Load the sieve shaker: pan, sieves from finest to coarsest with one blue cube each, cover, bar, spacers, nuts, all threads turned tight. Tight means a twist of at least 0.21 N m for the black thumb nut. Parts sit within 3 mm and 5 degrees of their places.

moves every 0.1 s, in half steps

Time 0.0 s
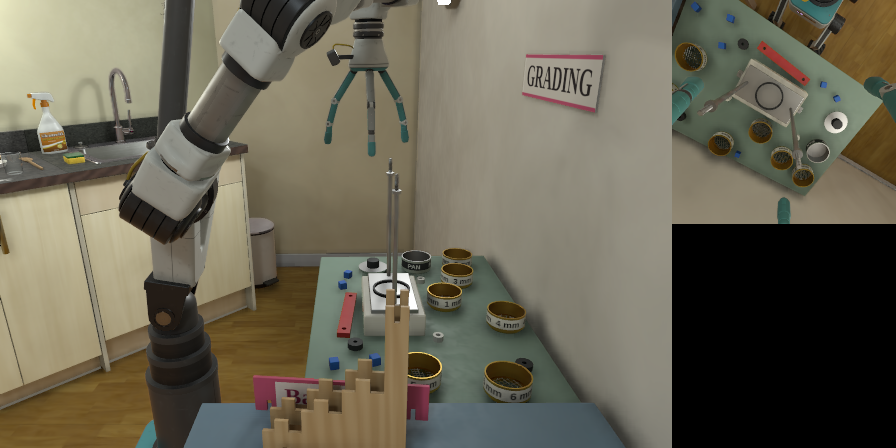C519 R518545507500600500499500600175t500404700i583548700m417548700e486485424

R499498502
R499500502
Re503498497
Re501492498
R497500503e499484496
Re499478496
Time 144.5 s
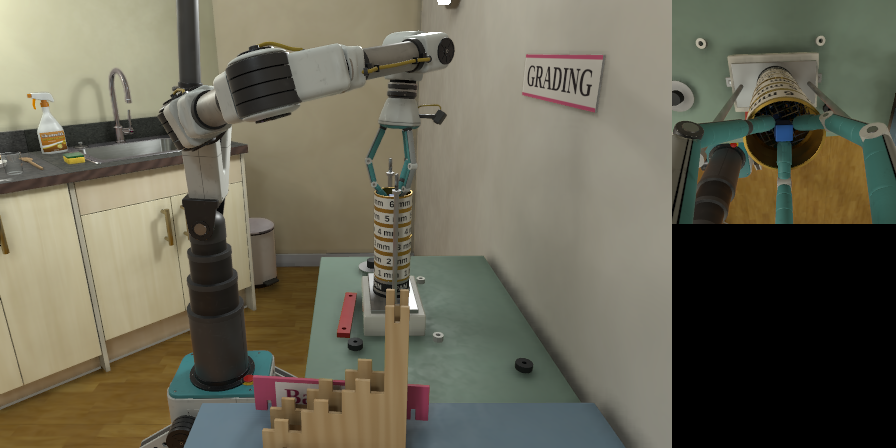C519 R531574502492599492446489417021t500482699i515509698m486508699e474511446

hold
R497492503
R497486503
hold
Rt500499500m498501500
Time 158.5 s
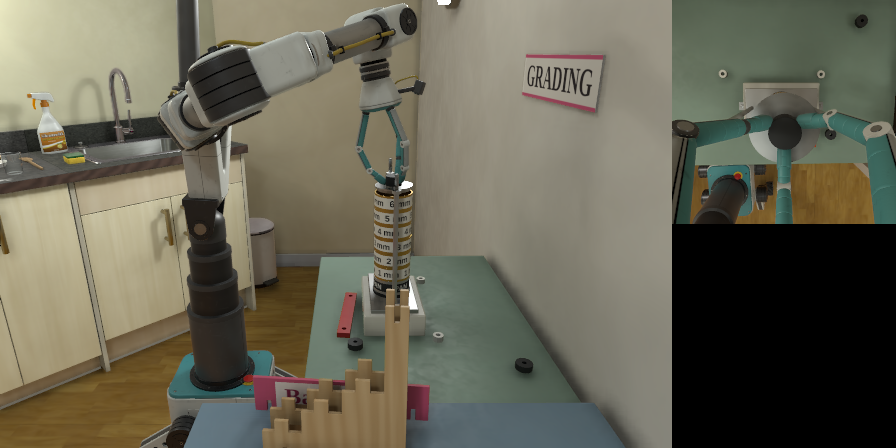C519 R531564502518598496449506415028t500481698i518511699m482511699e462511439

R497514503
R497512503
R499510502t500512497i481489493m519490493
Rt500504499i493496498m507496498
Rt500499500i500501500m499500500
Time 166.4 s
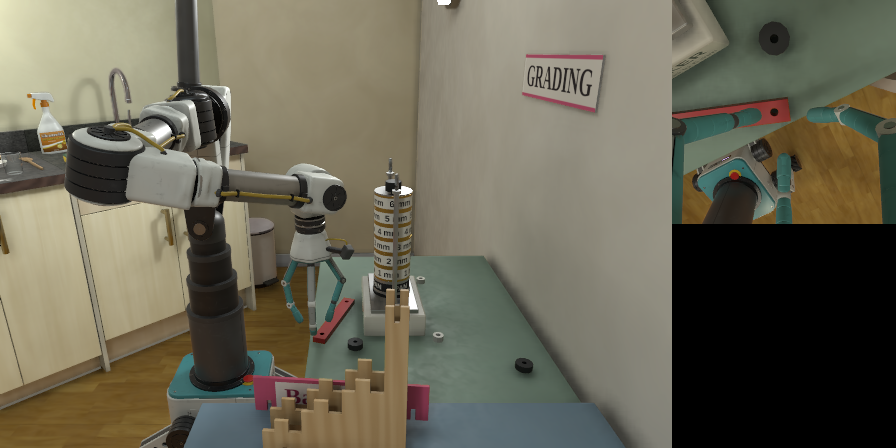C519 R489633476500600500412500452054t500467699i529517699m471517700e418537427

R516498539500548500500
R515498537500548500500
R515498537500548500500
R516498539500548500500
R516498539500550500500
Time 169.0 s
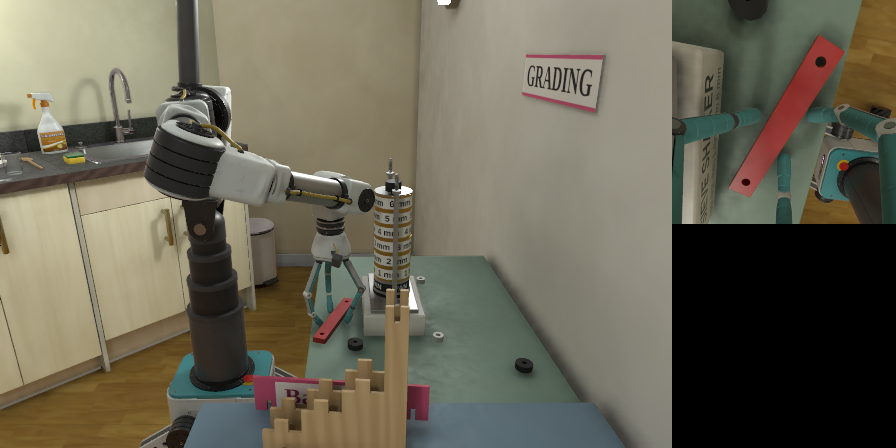C519 R498641495500600500407500536054t500467699i529517699m471517700e445537430

Rt500502500i498499500m502499500
Rt500508500i493496500m507496500
Rt500511500i490494500m510494500
Rt500511500i490494500m510494500
Rt500502500i490494500m506497500
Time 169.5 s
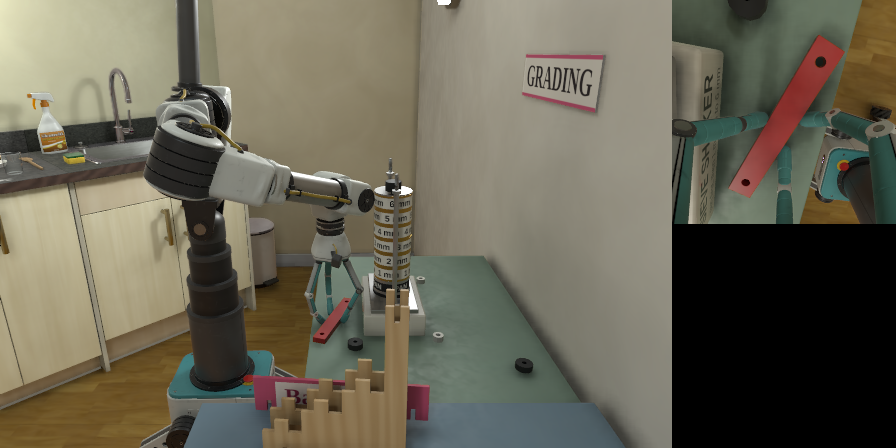C519 R498641495500600500407500536036t500475700i520513700m480513700e445537430

Rt500499500i489493500m498500500
Rt500506498i496496498m506495498
Rt500517495i491492495m515490494
Rt500525492i483487491m524485490
Rt500525492i480484490m520484491
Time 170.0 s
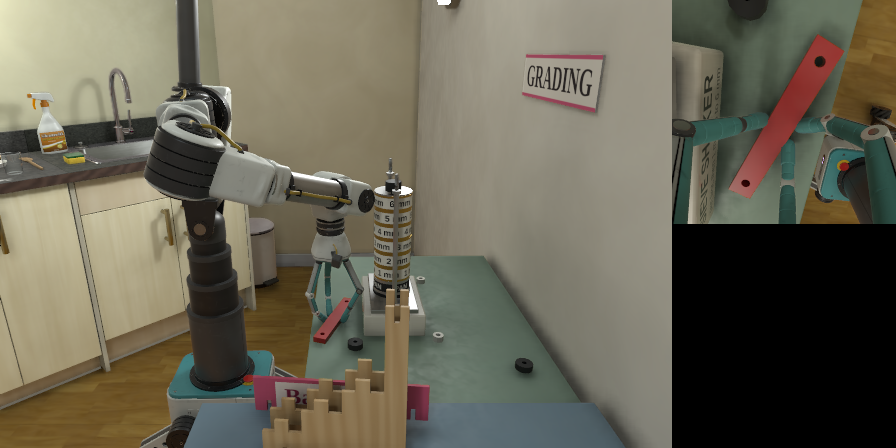C519 R498641495500600500407500536023t500476699i511511697m491511697e445537430

Ri484483492m512483494
Rt500522493i490483494m507482495
Rt500523493i492482494m505482495
Ri493481494m505481495
hold
Ri495481495m504481496
hold
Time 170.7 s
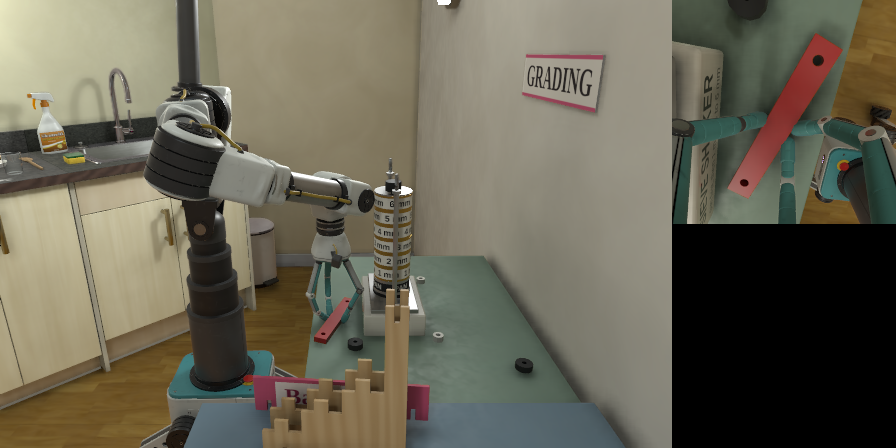C519 R498641495500600500407500536021t500474699i509509697m492509697e445537430

R499492502i496481495m502480496
R499482502
R499462502t500525492i497481495m501480496
R497436503500496500500i485488492m516487492
R497410503500490498500
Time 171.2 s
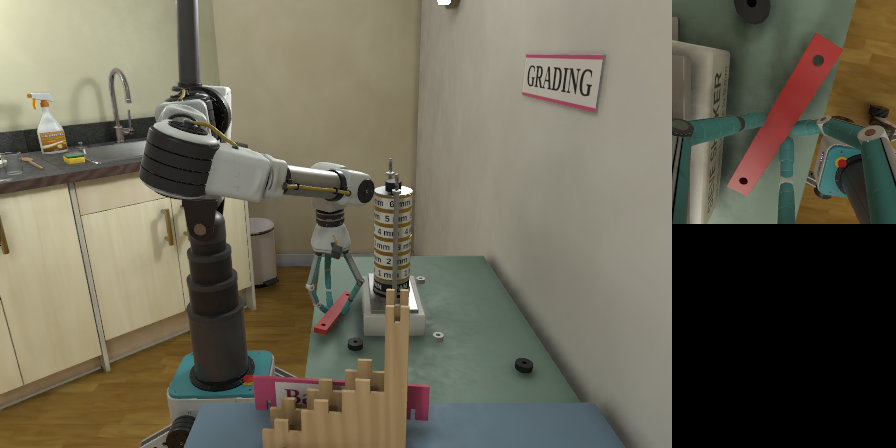C519 R498634495500600501406500535020t500474699i507509696m493510697e444536429

R499386502500484498500
R500372502500482498500t500524493i489486494m511485493
R502366501500480498500
R507366502498482499500
R511366503498484499500
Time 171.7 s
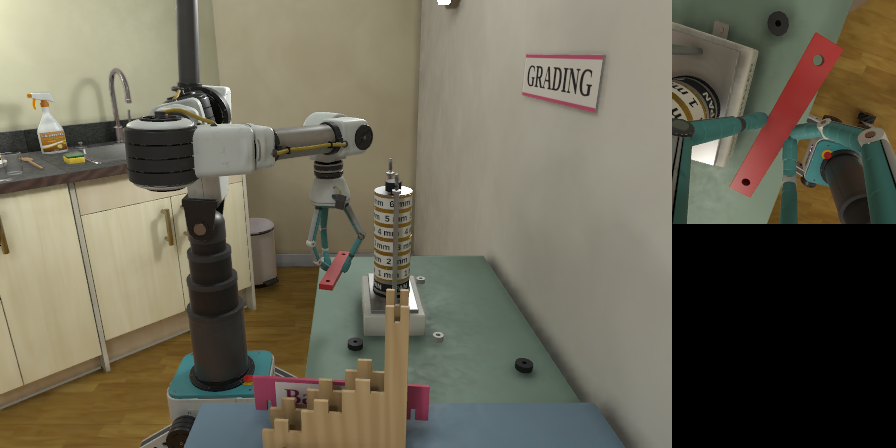C519 R499608495502600500403501523019t500475699i505510695m495510696e438533428

R517366504500486498500
R522366505500488498500i490485494m510484493
R528366504500488498500
R532368505500488498500
R539370507500488498500e539452515
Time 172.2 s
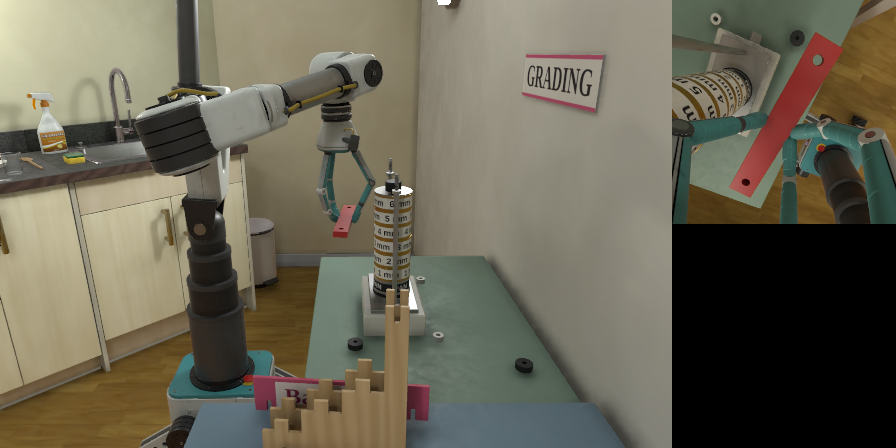C519 R505580495503600501401503514019t500475699i506510695m495510696e444528430

R543374508500488498500i490484494m509483493e544444520
R552378510498488499500
R560384510498490499500
R566398511500490498500
R563416511499492496500i491483495m509482494
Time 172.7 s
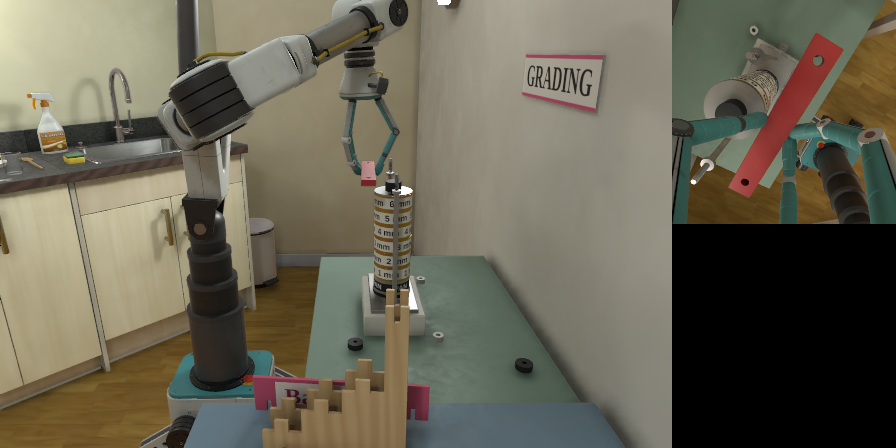C519 R517556496504600500400504505019t500475699i505510695m494510696e456516435

R547440509500492498500
R533464508
R520484505i489487493m513487493
hold
R500498502500500498500
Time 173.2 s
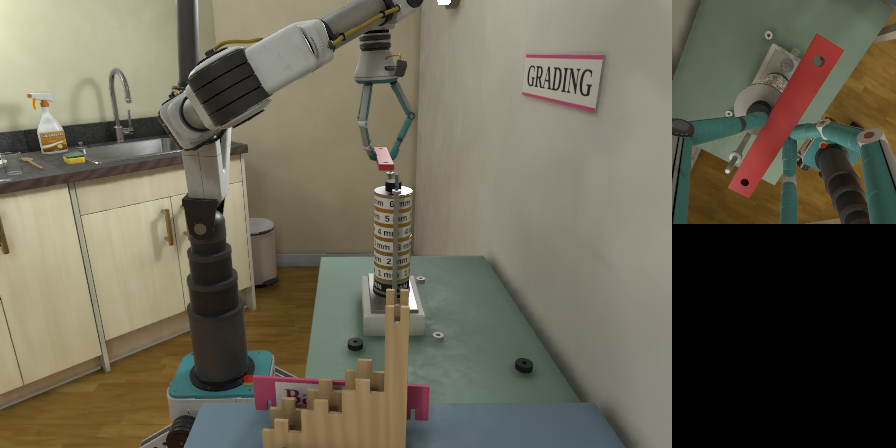C519 R523551497504600500400504503019t500475699i505510696m495510696e463512439

hold
hold
hold
R502496508500500498500
R507496511
R512496514
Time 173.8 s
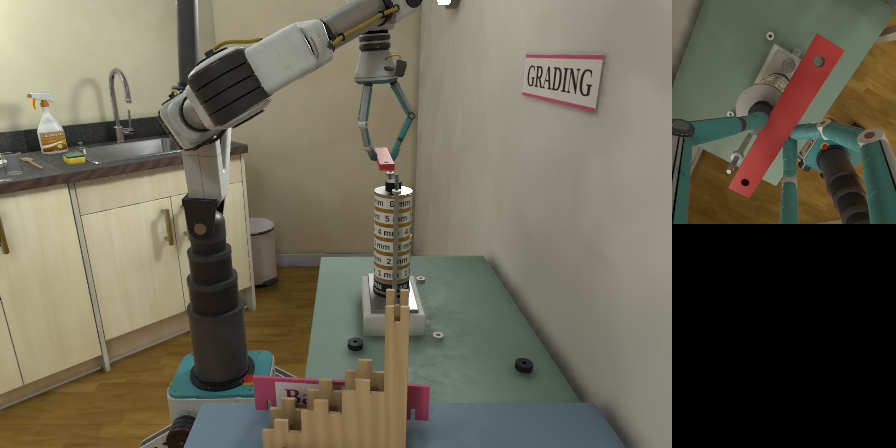C519 R524551498505600500400505503019t500475699i505510696m495511696e463512439

R514498515500500498500
R519500520499500496500
R522502523
R520504522499500496500
R512508516e502498501
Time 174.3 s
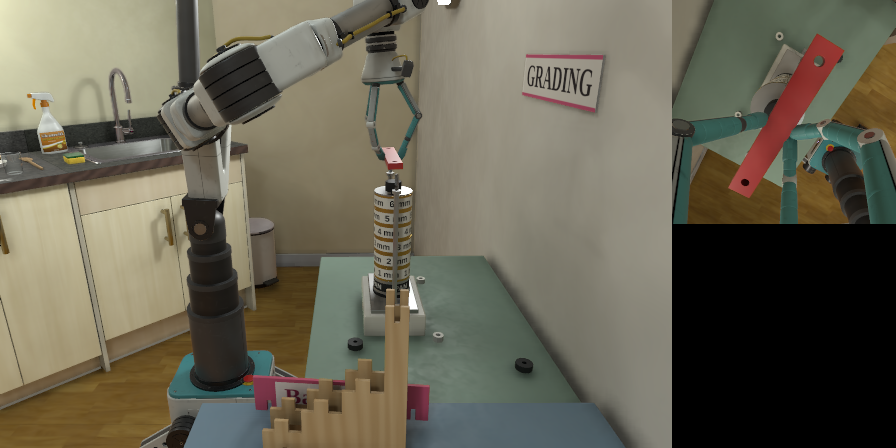C519 R528552501507600500400507503019t500475699i505510696m495511696e467510441

R504512507
R499514504
R497522503
R499528502
R497534503
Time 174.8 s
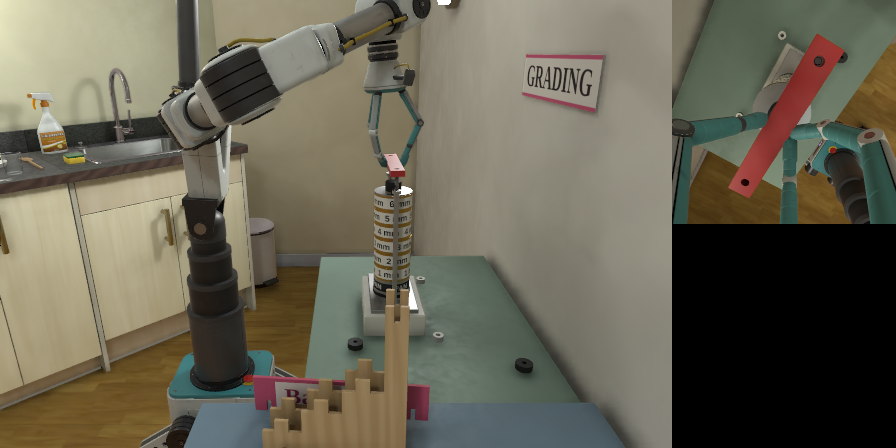C519 R529556502507600500400507503019t500475699i505510696m495511696e466511441

R497532503
R497524503t500523493m512485493
R499514502
R499508502
R497506503t500517495i492489495m509489495
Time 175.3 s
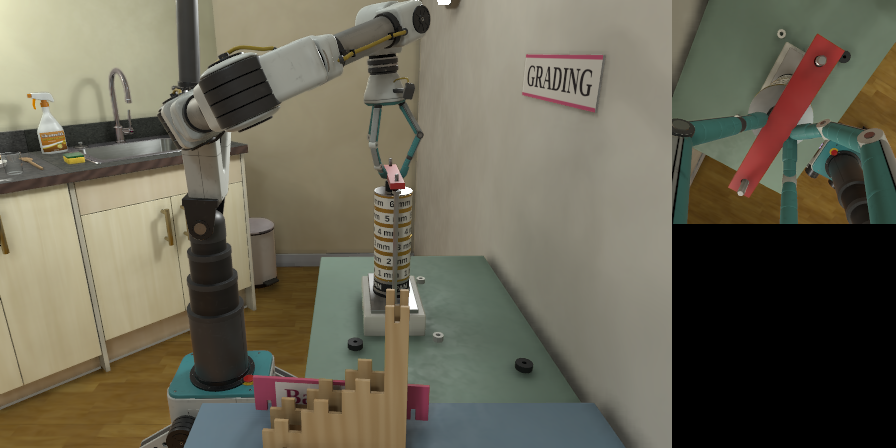C519 R529562502508600500400508503019t500475699i505510696m495510696e466514440

Rt500506499i497496499m503496499
Rt500499500i501500500m499500500
Rt500499500i501501500m499501500
R499496502t500499500i502501500m498501500
Rt500499500i502501500m498501500
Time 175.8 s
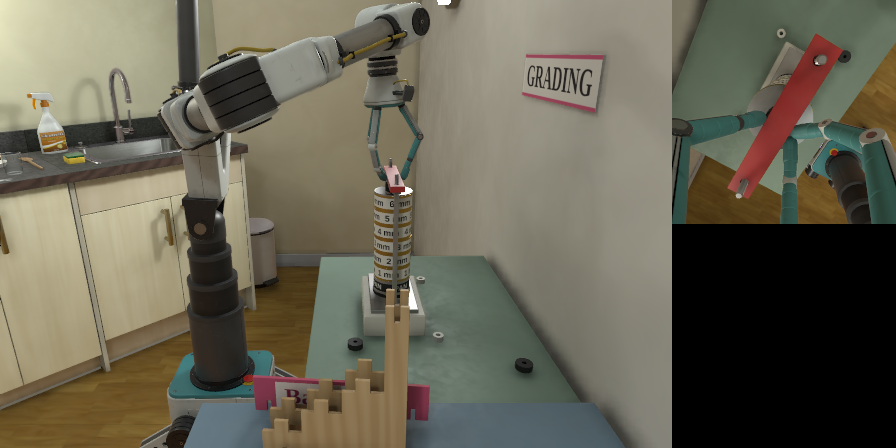C519 R529562502508600500400508503024t500473699i507512696m493512696e466514440

Rt500495500i508503501m492503501
Rt500493500i514504502m485504502
Rt500495500i515503502m485503502
Rt500499500i511501502m490501502
Rt500503500m495500501
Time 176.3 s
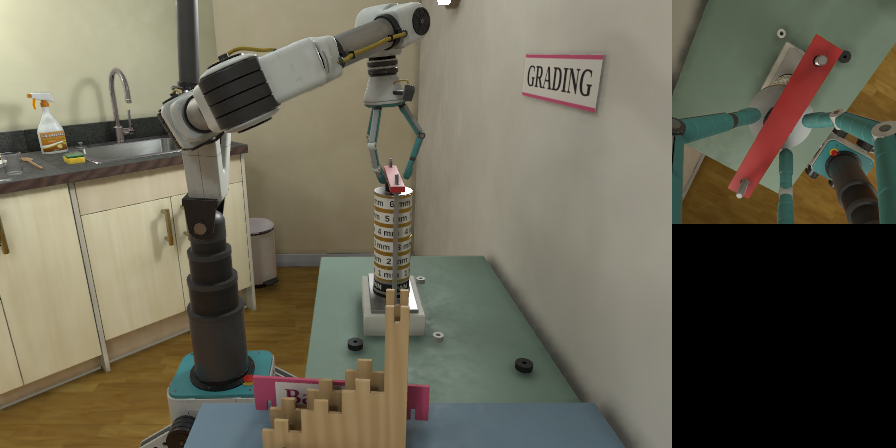C519 R529562502508600500400508503047t500466699i523515698m477516699e466514440

Rt500504500i503500501
Rm498500500
Rt500501500
hold
hold
R497486503
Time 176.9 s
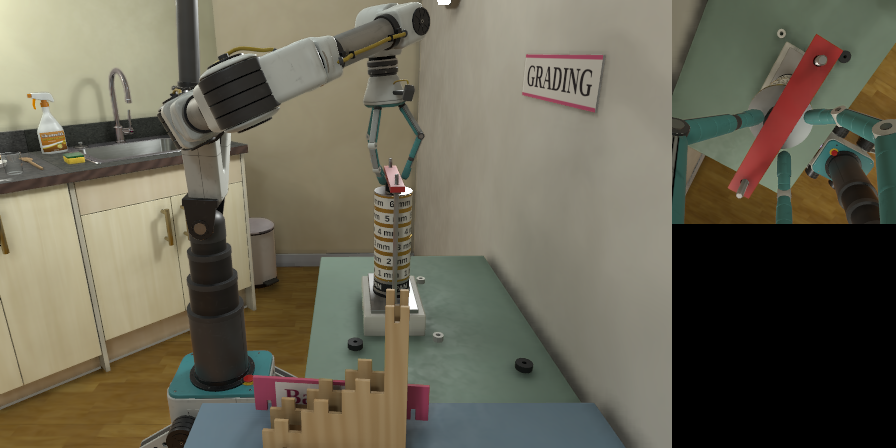C519 R529562502508600500400508503048t500470699i526515699m474515699e466514440

R499474502
R502460501
R510454500t500503500i498499500m502499500
R534462494500504500500t500505500i496497500m504498500
R556476486500508502500t500505500
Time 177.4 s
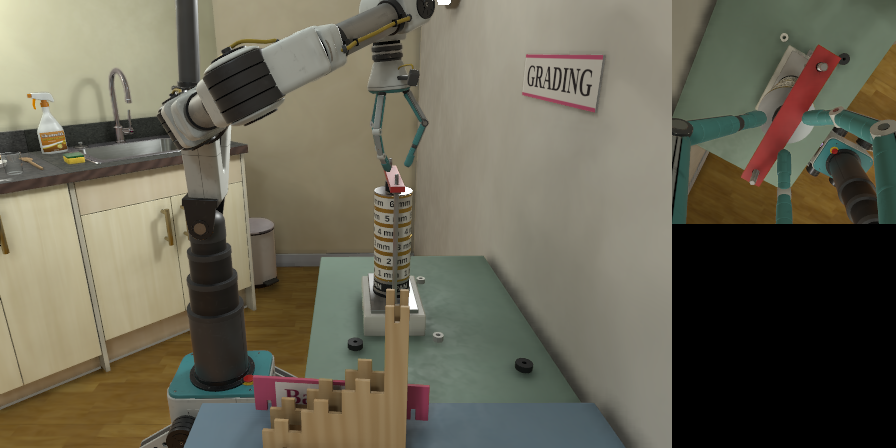C519 R533555501507600500400507504041t500474699i523514699m476514699e467511442

R577502477500512502500t500504500i496497500m504498500e529494520
R583530469501514504500t500501500i499500500m500499500e529502518
R577562463500518502500t500506498i493496498m507496498
R566588459500522502500t500501500i499499500m501499500
R551608457500522502500t500504499i495497499m505497499
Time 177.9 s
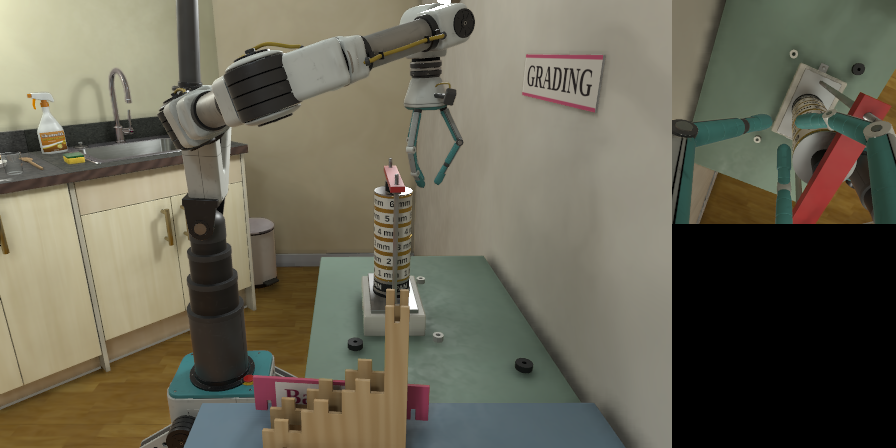C519 R549566494504600500401504516030t500478699i518510699m481511698e474512445

R537618458500522502500t500510497i487493496m512493496
R525624459500522502500t500499501i502501501m499501501
R515626459500522500500
R509626461500522500500e490544486
R503626460500522500500e491540488
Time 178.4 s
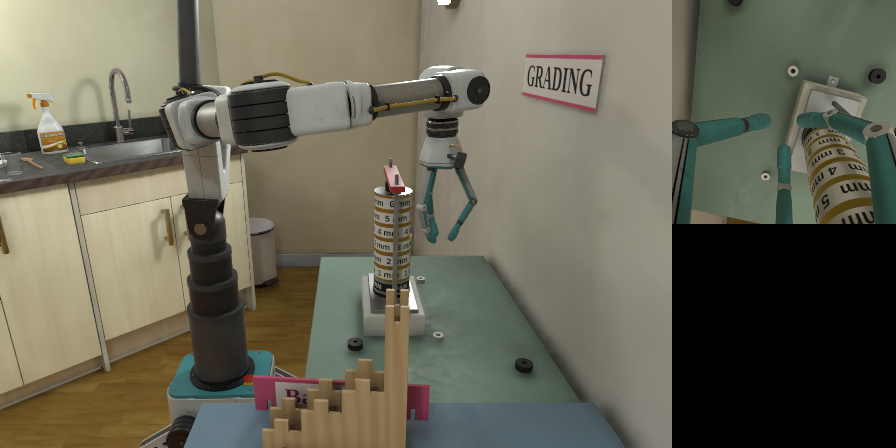C519 R554593485502600500405502532032t500478700i519511699m481511699e473522443

R499626463500520502500t500499500
R495628464500520502500
R494628466500520502500
R494626468500520500500
R493614473500518500500
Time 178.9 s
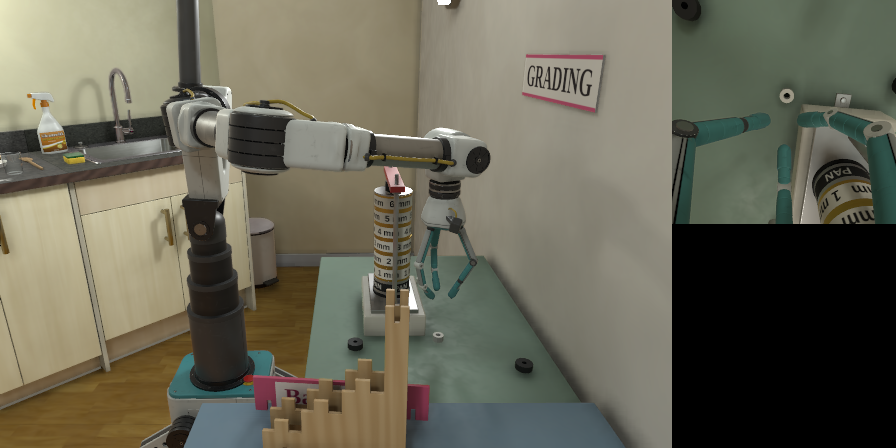C519 R553620477501600500411500545033t500477700i520511699m481512699e472531441

R492598475500516500500
R493572481498512500500
R495548489498508500500
R497524497500504500500
hold
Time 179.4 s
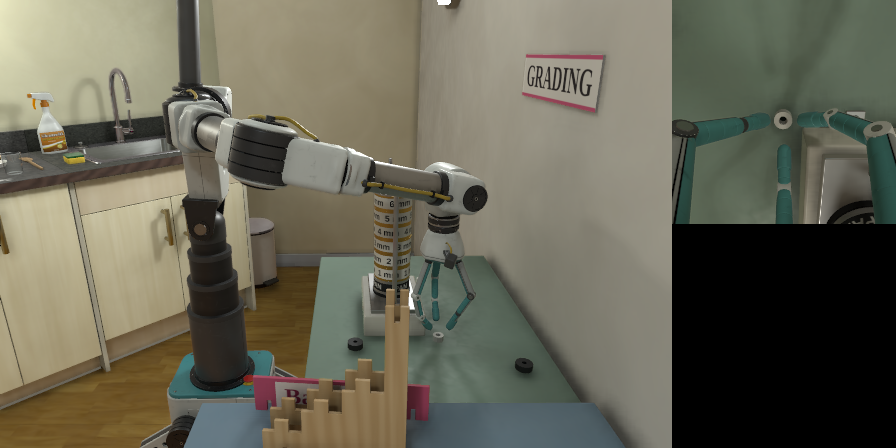C519 R553633474500600500414500552033t500477700i520511699m481512699e472537442

hold
hold
R500502502
R500510500
R500524500e512504507
R500534500e508508506
